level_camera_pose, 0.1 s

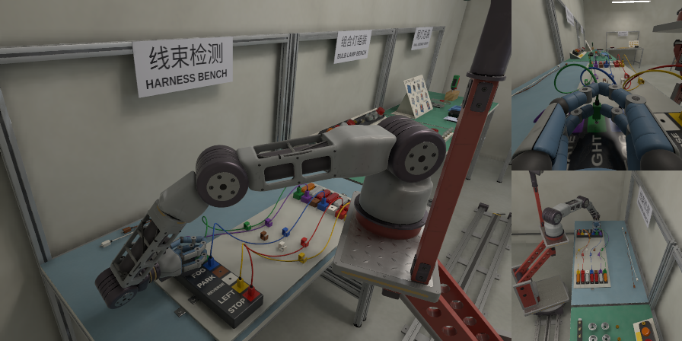R -141 629 775, 68 8 73, 73 0 -68, 0, tips 18 -2 145, 18 7 146, -18 11 145, -18 -11 145. Base. Camera 1527, 1 44 90, 100 -3 0
R465657444568508573573500432000t500500500i500500500m500500500r500500500 B500500500

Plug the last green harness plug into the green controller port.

R465659444t500540464i500446443m500448450r500551453
